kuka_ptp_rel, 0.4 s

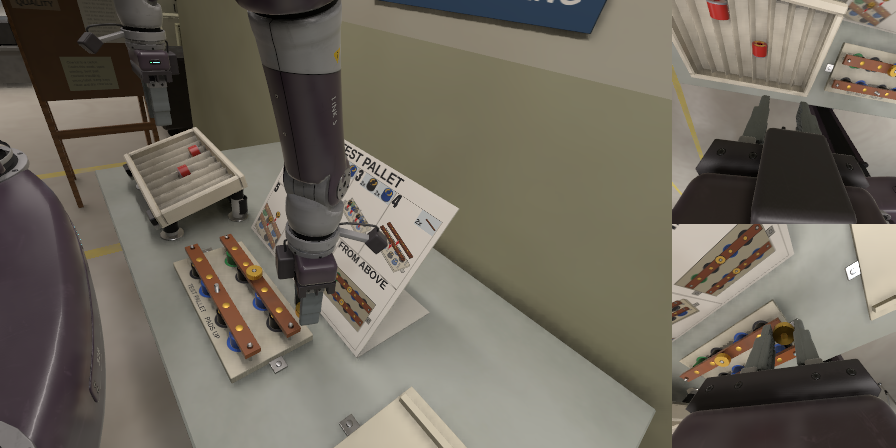R joints -27 30 39 90 -2 21 -130, 390 -22 111, 0 -2 -100, -35 -94 2, 29. L joints 44 6 37 94 0 42 -44, 322 442 265, 0 0 -100, 0 -100 0, 40. Torso joints 853. Base. Camera 183 -302 514, 54 62 -57, 80 -59 11

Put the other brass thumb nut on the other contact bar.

R: PTP_REL {A1 -15.84, A2 3.06, A3 -1.52, A4 -3.55, A5 0.19, A6 1.87, A7 -19.69}
R: GRIP(0.0)
L: PTP_REL {A1 -0.10, A2 0.01, A3 -0.01, A4 -0.01, A5 -0.04, A6 0.01, A7 0.14}
